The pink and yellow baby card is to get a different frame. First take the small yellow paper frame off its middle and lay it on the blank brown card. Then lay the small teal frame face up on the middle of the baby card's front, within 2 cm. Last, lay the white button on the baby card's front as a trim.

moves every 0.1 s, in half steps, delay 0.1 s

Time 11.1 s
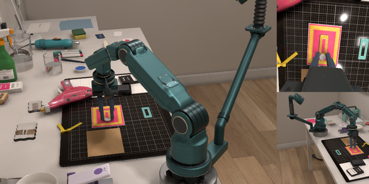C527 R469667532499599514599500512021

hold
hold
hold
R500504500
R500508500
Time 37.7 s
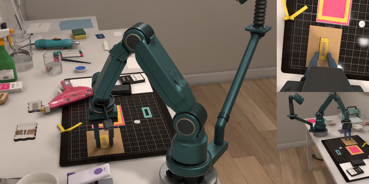C527 R469668495496597523599500517028

hold
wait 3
R500486500
R501476502500498500492
R508476516499484498500
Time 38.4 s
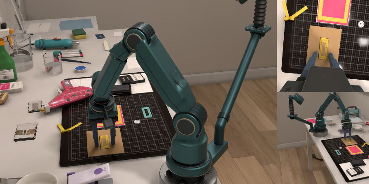C527 R469667495496597523599500517038

R516488534498470497500
R523496545497460495500
R525500548496456493500
R525500548496456493500
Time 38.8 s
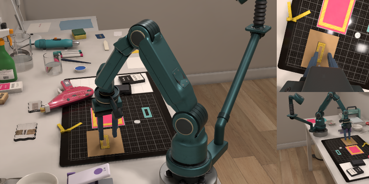C527 R472665501494598520594499535030

R525500548496456493500
R525498548496456493500
R527498547496454493500
R527498547496456493500
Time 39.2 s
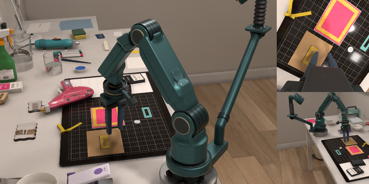C527 R477665510493599515580497559030

R527500547499456494500
R525500548499456494500
R525500548498454492500
R525498548496456493500
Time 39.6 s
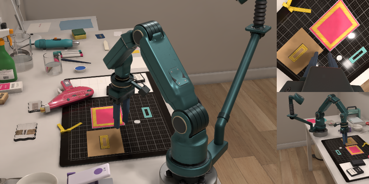C527 R482665518493599511561496579030

R527498547496456493500
R527498547496456493500
R527500547497456495500
R527500547497456495500
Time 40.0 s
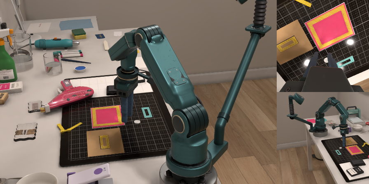C527 R486664527494600506536497593030

R527500547497456495500
R527498547498456492500
R528498549498456492500
R528498549496456493500
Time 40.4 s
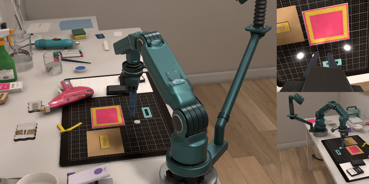C527 R491664536497600502508498600030

R524500546497460495500
R515500533498472497500
hold
hold
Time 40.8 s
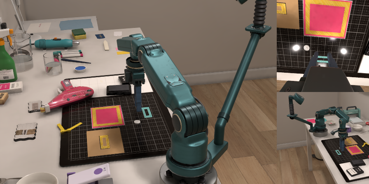C527 R495664543500600499486501599030

hold
hold
R499516498503500501500
R501530497
R500526496
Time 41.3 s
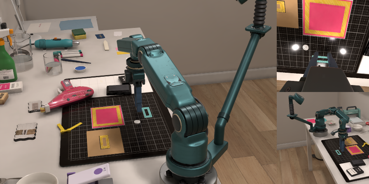C527 R495666543500600500485500599030

hold
R500504500
hold
hold
hold
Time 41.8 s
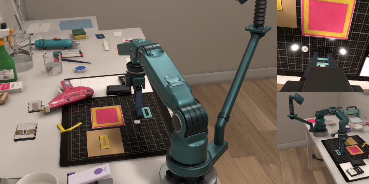C527 R495668543500600500485500599030

R500502500
R500504500
hold
R500504500
R500506500
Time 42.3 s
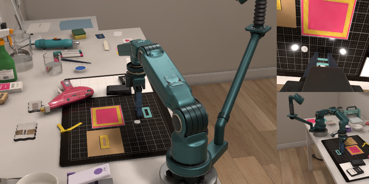C527 R495669543500600500485500599030

R500506500
R500500500
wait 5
R507500500
R518500503
R534502505
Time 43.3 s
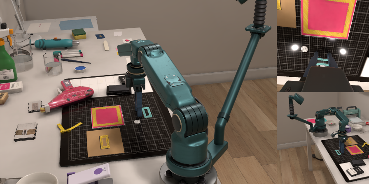C527 R496669543500600500485500599030

R545502508
R555502509
R559502508
R556502508
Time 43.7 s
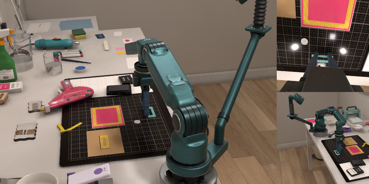C527 R503669544499600500485500599030

R551502506
R541502505
R531502504
R518502503
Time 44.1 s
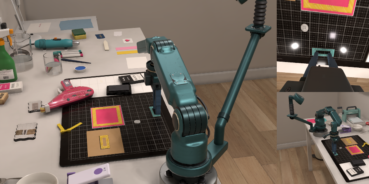C527 R512669545499600500485500599030

hold
hold
R501502502
hold
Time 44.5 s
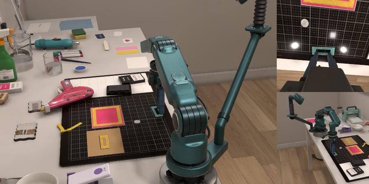C527 R514669545499600500485500599030

hold
R500498500
R496494500501500497500
R480492498
R462494495
R449498494
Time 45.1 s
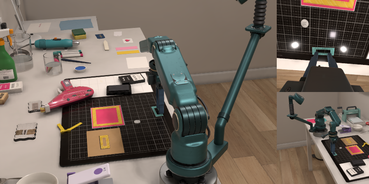C527 R513668545501600500485500599030

R449500494
R462504495
R477506497
hold
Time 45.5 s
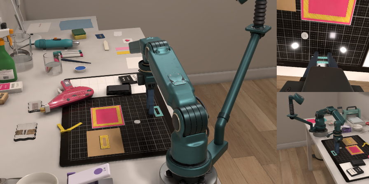C527 R505668544501600500485500599030

R496502500
hold
hold
hold
hold
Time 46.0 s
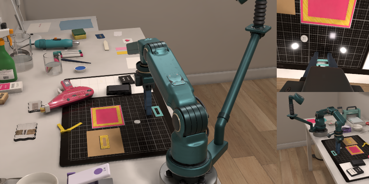C527 R504669544501600500485500599030

R500502500
R500504500
R502506499
R502506499
R500500500
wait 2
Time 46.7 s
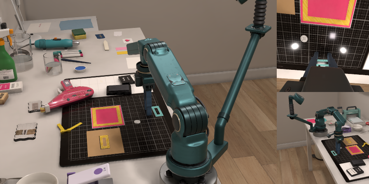C527 R504669544501600500485500599030

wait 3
R503500501
R507502500
R513502502
R517502501
R521502504
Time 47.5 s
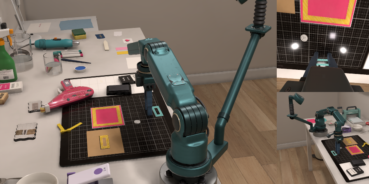C527 R504669544500600500485500599030

R523502503
R524502504
R523502503
R521502504
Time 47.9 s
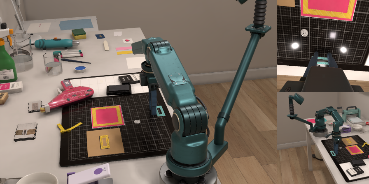C527 R508669545501600500485500599030

R522502505
R521502504
R521502504
R515502502
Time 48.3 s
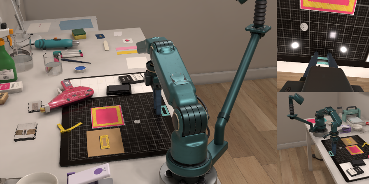C527 R512669545500600500485500599030

R513502502
hold
R504502502
R501502502
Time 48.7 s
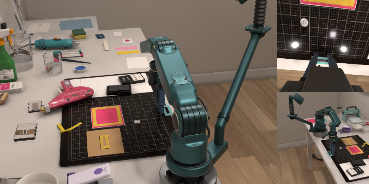C527 R515669546501600500485500599030

hold
hold
hold
R498496501500500500510
R500490500501500502540
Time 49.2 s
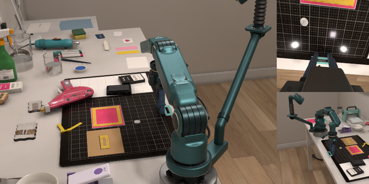C527 R515669546501600500485500599030

R507488500500502507540
R517492501498502513514
R524496504496500517500
R526498505497500518500
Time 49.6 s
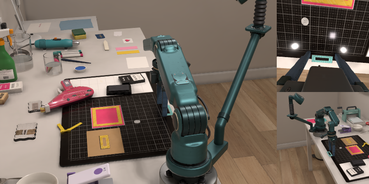C527 R517668546495600500486500599080

R528500504497500518500
R525500503499500517500
R517504501
R507506500
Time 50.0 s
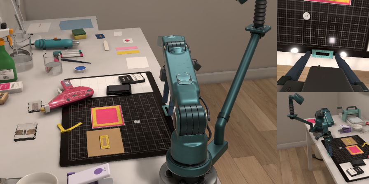C527 R521667547485599498486500599080

hold
R500502500500500500500
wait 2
R500502500
hold
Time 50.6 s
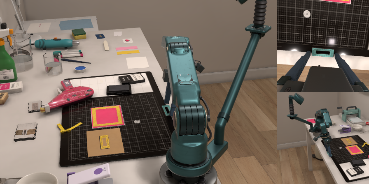C527 R522668547483599498486500599080

R500504500
R500504500
R500504500
R500504500
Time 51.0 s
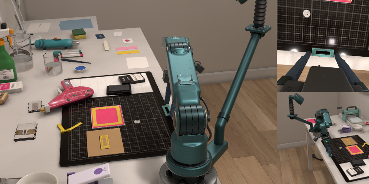C527 R522669547483599498486500599080

R500504500
R500504500
R500500500
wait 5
R500500500500500500485
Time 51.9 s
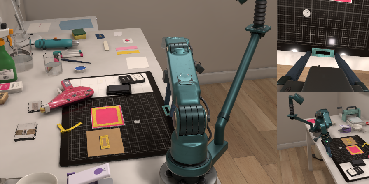C527 R522669547483599498486500599080

hold
hold
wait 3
R501494502
R501488502
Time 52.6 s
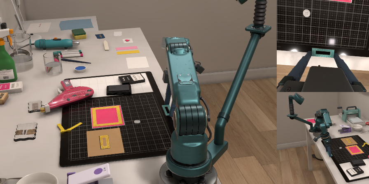C527 R522669547483599498486500599073

R500484500
R494484499
R462488495
R425494489
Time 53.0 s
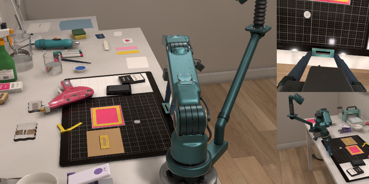C527 R522667547483599498486500599073

R400498486
R395498485499500503500
R393498486
R393498486
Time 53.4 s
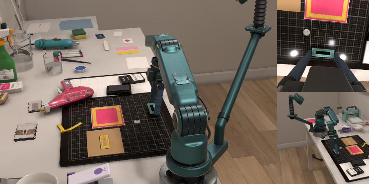C527 R506666545484599498486500599073

R393498486
R395498485
R396498487498502501500
R400498486
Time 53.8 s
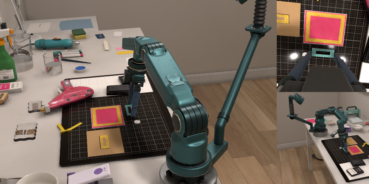C527 R487666542483599498486500599073

R423502489
R451508493501500502500
R470512497
R476512499
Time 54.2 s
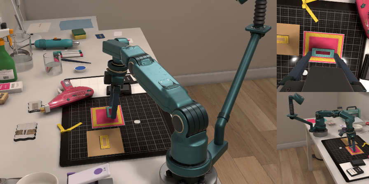C527 R472666540483599497487500599073

hold
hold
R498500501
hold
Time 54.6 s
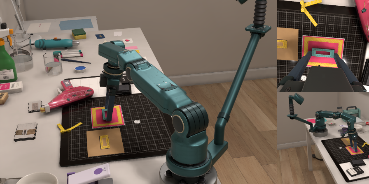C527 R469667539483598498487500599073

hold
hold
hold
R499502498
R501504497
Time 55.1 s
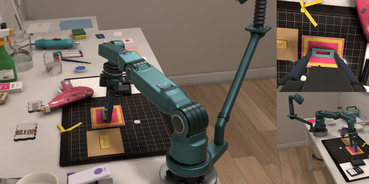C527 R469668539483598498487500599073

R501504497
R499504498
R500504500
R500506500
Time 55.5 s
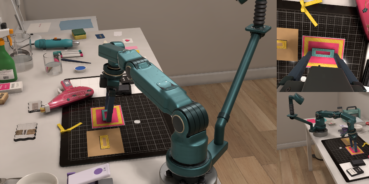C527 R469668539482598498487500599073

R500506500
R500500500
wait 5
R500500500500500500510
hold
hold
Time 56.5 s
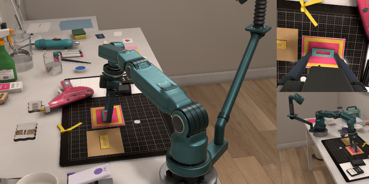C527 R469669539483598498487500599080

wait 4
R500496500
R500492500
hold
hold
